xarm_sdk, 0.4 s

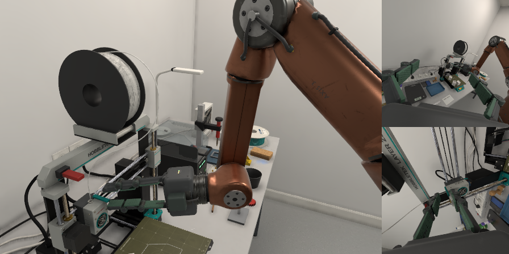R 437 -629 323, 90 -41 -16, -12 12 -98, 34. L 569 31 538, 9 -99 -7, -99 -10 4, 138. Camera 473 -116 706, -35 -85 -39, -93 37 4
right.set_servo_cartesian([436.7, -628.7, 323.1, -99.3, 3.5, -115.1])
right.set_gripper_position(206)
left.set_servo_cartesian([568.7, 30.6, 538.5, 152.5, -85.4, -57.1])
left.set_gripper_position(850)

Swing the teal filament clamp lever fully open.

right.set_servo_cartesian([442.3, -631.9, 330.4, -99.5, 3.5, -115.1])
left.set_servo_cartesian([568.7, 30.7, 538.5, 152.5, -85.5, -57.1])
